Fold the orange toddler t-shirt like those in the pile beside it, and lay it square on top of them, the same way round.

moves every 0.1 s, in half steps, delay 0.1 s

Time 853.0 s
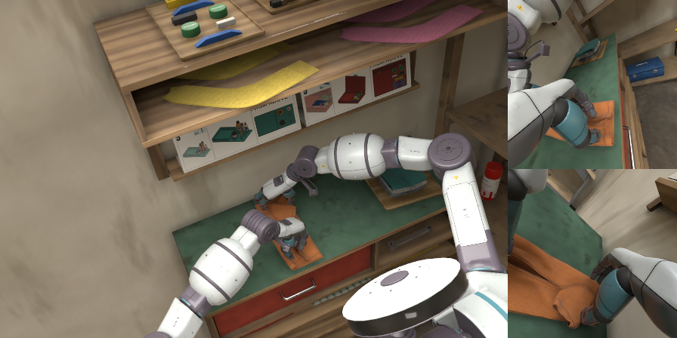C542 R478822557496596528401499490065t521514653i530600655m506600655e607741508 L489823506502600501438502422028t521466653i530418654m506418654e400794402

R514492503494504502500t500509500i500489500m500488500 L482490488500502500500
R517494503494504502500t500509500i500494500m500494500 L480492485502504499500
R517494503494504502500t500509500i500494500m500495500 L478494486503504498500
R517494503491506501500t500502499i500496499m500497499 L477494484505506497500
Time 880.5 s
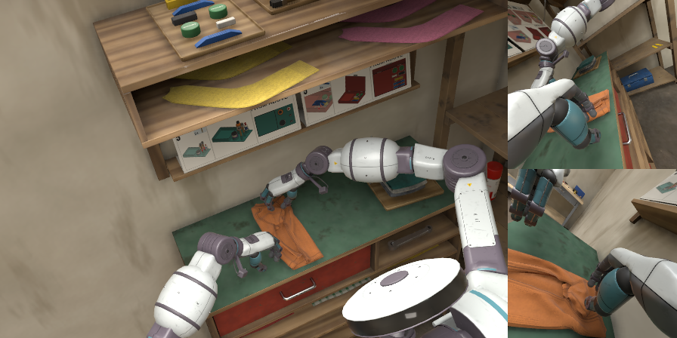C542 R478818552478597513403480486022t521537653i530579655m506579654e619754510 L468818492513598513427519434028t521466653i530418654m506418654e390797373

R541488493500488493500
R543490492500490493500
R541492493501490494500
R539492493501492494500
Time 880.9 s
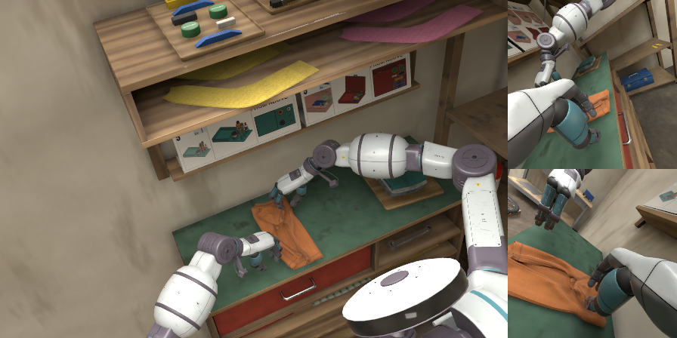C542 R488816551482598512404485478022t521537653i530579655m506579654e625754509 L468818492513598513427519434028t521466653i530418654m506418654e390797373

R528496495499494496500
R512498499
hold
hold
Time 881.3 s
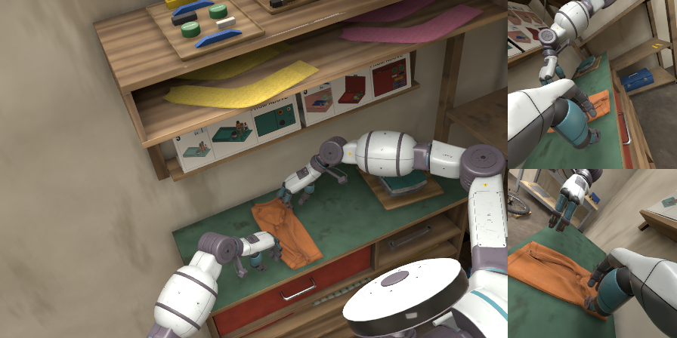C542 R494814549483598512405487473022t521537653i530579655m506579654e629754508 L468818492513598513427519434028t521466653i530418654m506418654e390797373

R501500497 L504500502i500499500
R499502488498498504500 L519500514502504499500t500497500i500502500m500503500
R495506479495496506500 L536500524504508495500i500501500m500501500
R495510475491494508500 L547502533505510494500t501486497i500508498m500504499
